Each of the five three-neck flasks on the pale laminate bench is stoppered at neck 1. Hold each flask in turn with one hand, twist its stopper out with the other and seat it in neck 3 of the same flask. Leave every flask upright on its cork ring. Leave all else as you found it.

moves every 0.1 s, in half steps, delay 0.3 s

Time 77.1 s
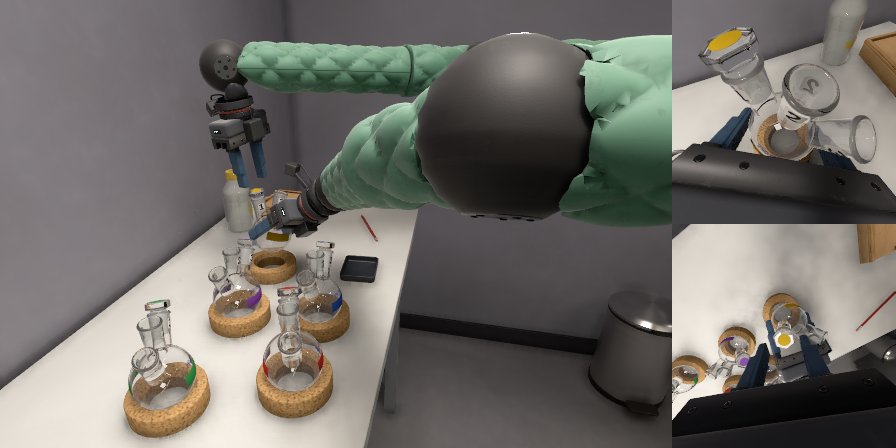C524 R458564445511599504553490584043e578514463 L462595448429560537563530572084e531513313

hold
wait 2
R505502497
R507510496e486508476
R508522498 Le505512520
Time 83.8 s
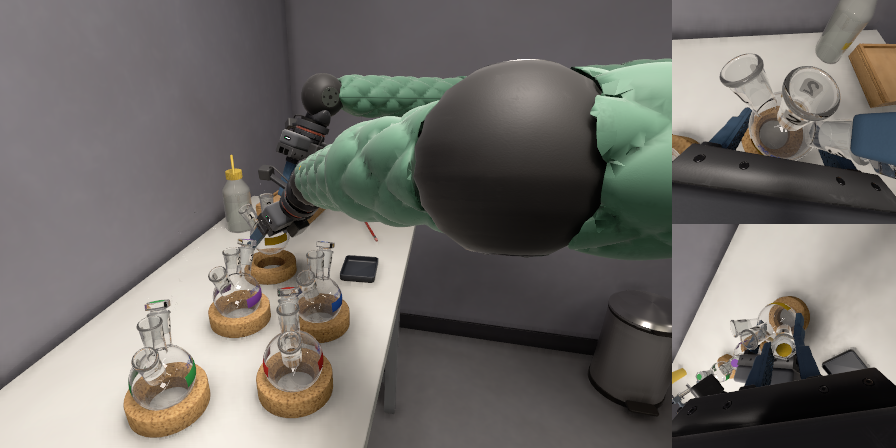C524 R474575453464591480556538574030e615532501 L461597448448572547566499575085e530516308

hold
hold
R501496497
R504492498
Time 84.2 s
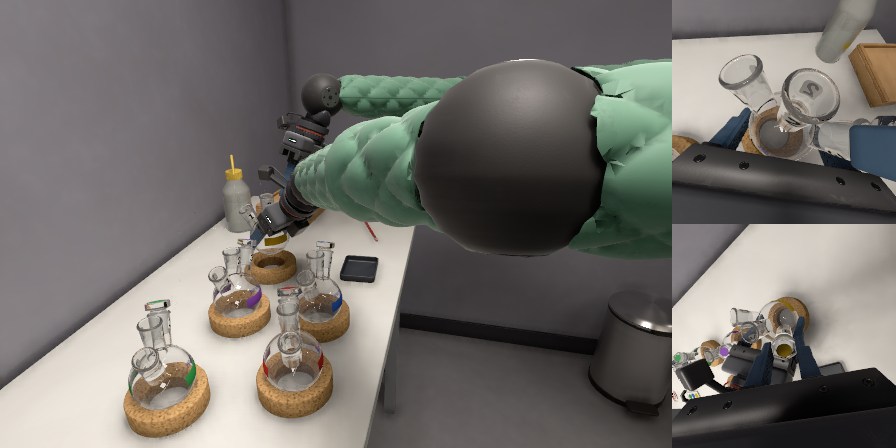C524 R474575453464591480541535584030e615532501 L461597448449572547566499575085e530516308

R506488499
R506488499e489500492
hold
hold
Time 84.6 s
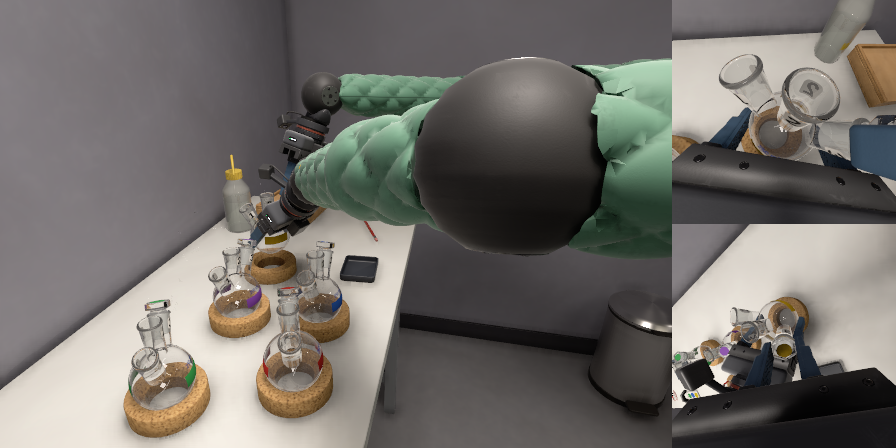C524 R474575453464591480541535584030e615532501 L462596449449572547567499574085e530516308

hold
hold
R502492499500498500513
hold
hold
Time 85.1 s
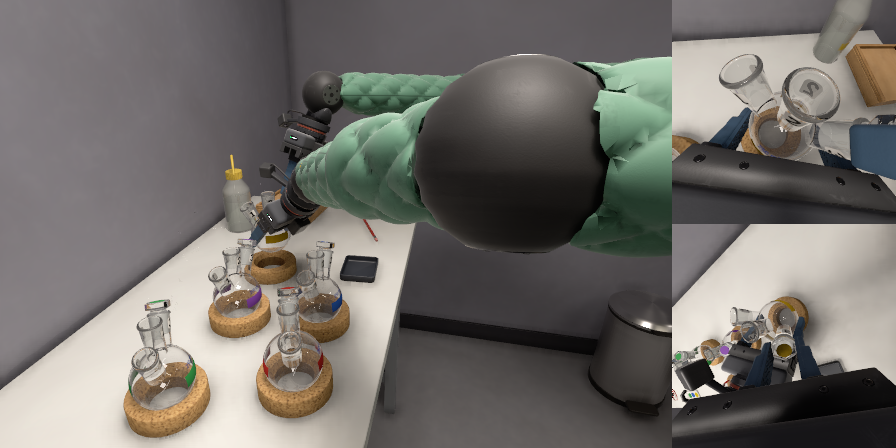C524 R474574453464591480541535584030e616531502 L462596449449572547567499574084e530516307

hold
R505492497 L503494496
R513470503 L501494493
R522444509 L497498490
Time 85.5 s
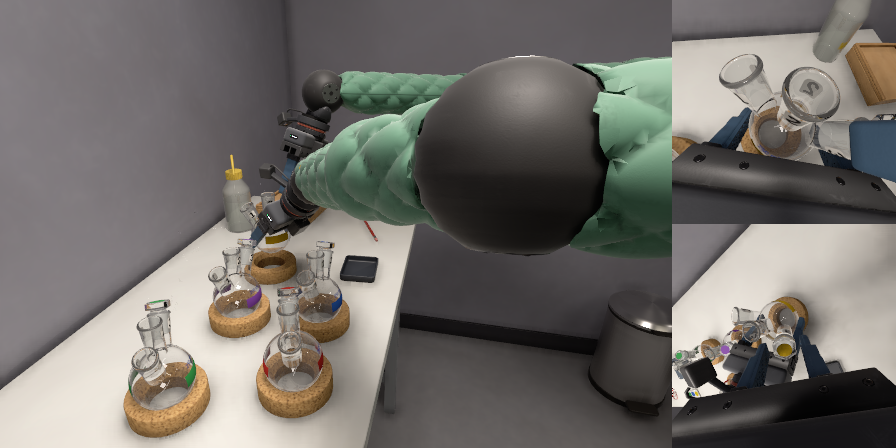C524 R474574453464591480541535585043e616530502 L462596449449572548568499574084e530516307

R529426512 L496516488497500499500
R530430510e505478506 L498534487496500497500
R519456506 L499540489
R504482500 L499534494
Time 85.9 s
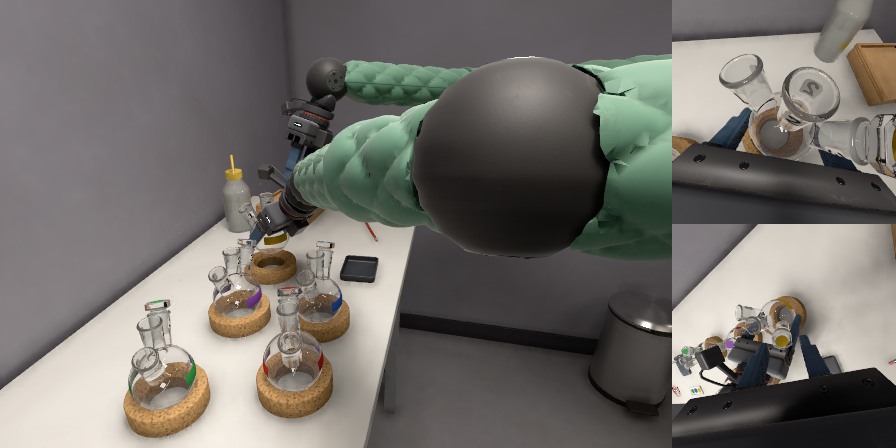C524 R477566455464591480541535585043e618528504 L461596448449572548568499574084e530516307

R500496496 L501524497
L504514498
hold
hold
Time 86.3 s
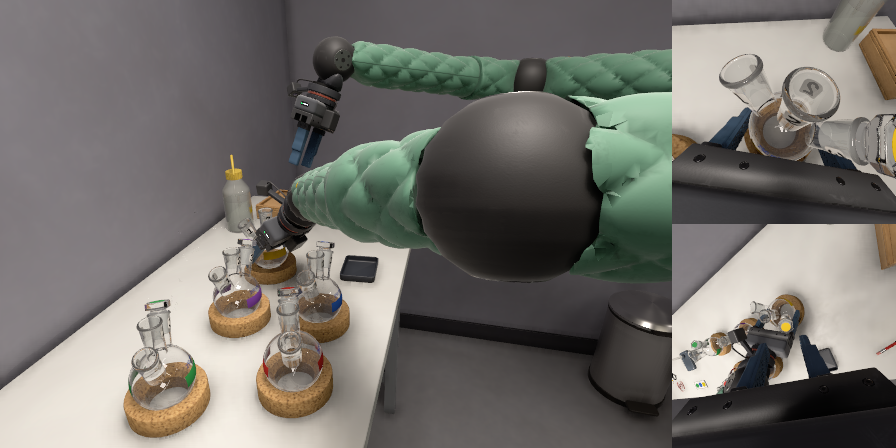C524 R480559456464591480540535585043e620524506 L461605446450573546568499574084e530521307

hold
L504502498
L504502498500500500517
hold
hold
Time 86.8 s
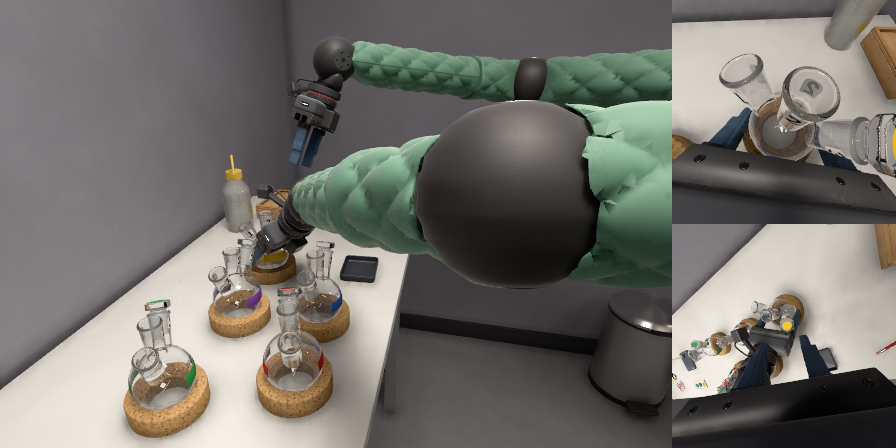C524 R480559456464591480540535585043e620524506 L461606447450573547568499574084e530522308

hold
R504492498 L504492496
R506486499 L513484487
R509478500 L525474478
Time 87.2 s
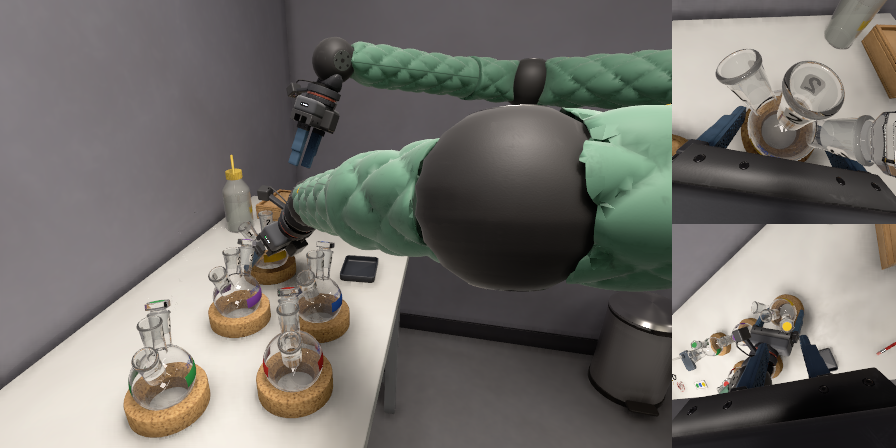C524 R480559456464591480540535585043e620524506 L461607447450573547568499574101e530523308

R515464504 L547462474500504496500e495478476
R520450508 L564452472501506493500
R522446509 L555430472504508494500
R520450508 L538410472504510496500
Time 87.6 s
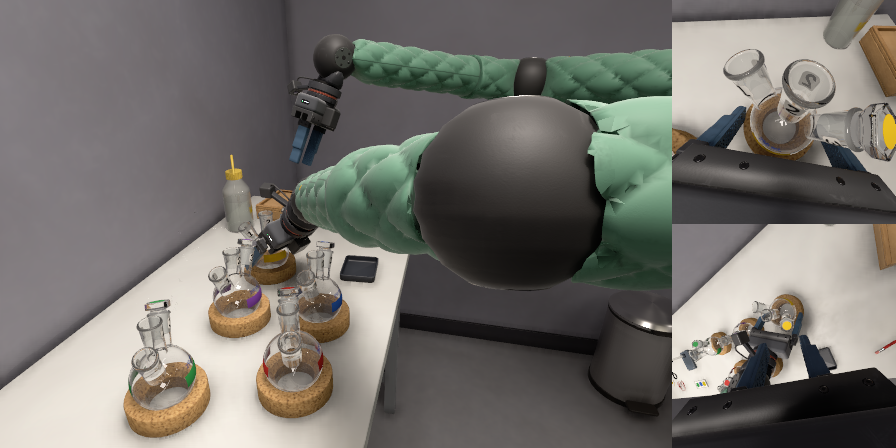C524 R481557457464591480540535585043e621524506 L463604445450573547568499574101e529520305

R513466504 L521400474504508498500
R507480501 L515398472e499450476
L510406470497494504500
L506416468493486508500
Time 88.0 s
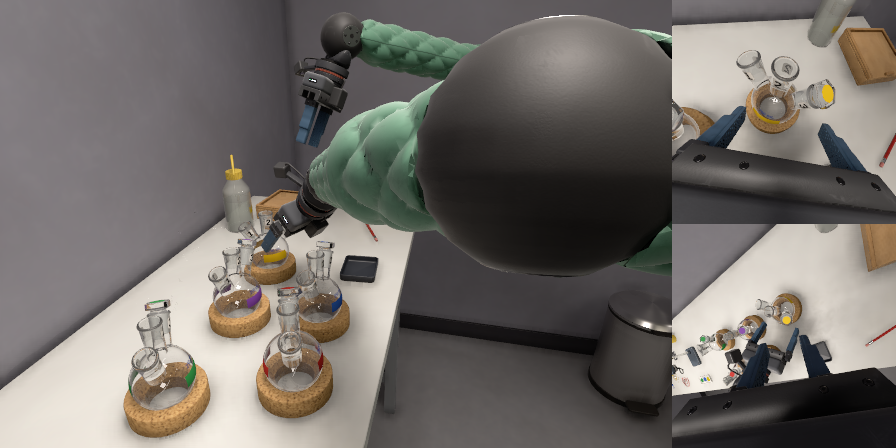C524 R485548459464591480540535585043e624520508 L473591439455574551571495570101e527510293

L509434478494488505500
R504494498 L509452487
L505474493
hold
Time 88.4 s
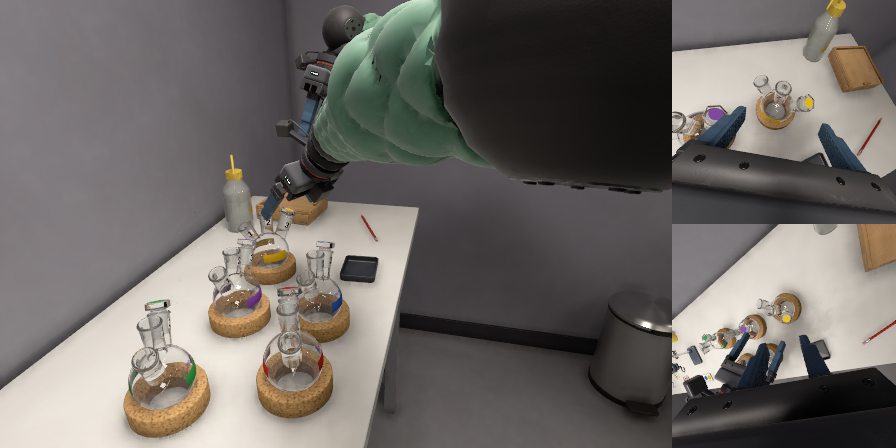C524 R486546459464591480540535585043e624520509 L476571434451573548569498572101e527497286

hold
hold
hold
R503496496
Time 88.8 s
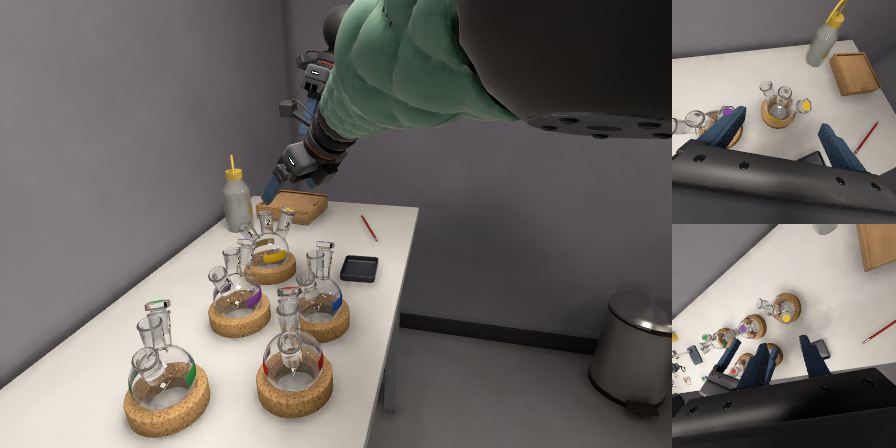C524 R486545459464591480540535585043e624520509 L476565432450573546568500574101e528493285

hold
R503496496 L503496496
hold
hold
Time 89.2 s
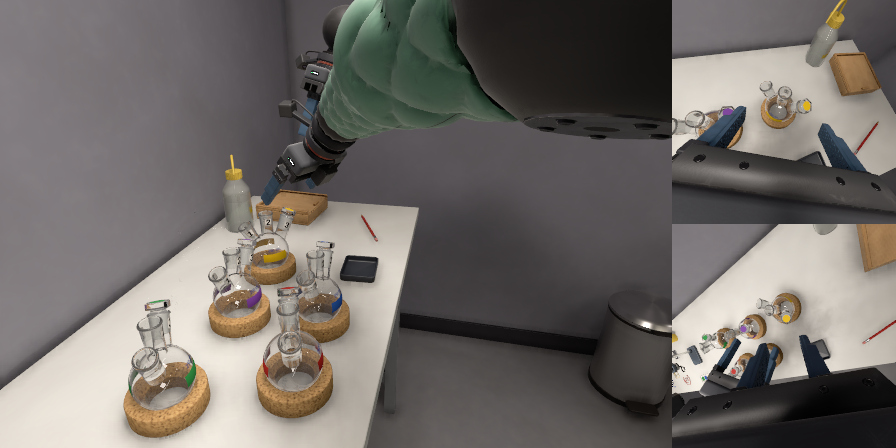C524 R486545459464591480540535585043e624520509 L476565432450573546568500574101e528493285

hold
hold
hold
hold
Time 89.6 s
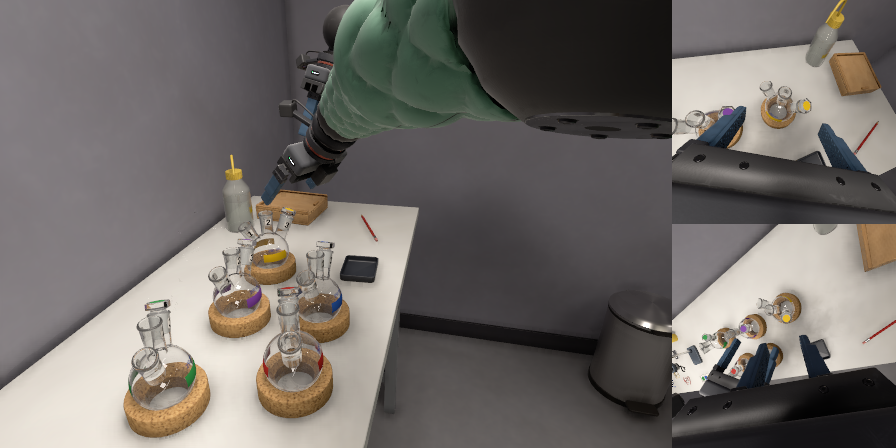C524 R486545459464591480540535585043e624520509 L476565432450573546568500574101e528493285

done
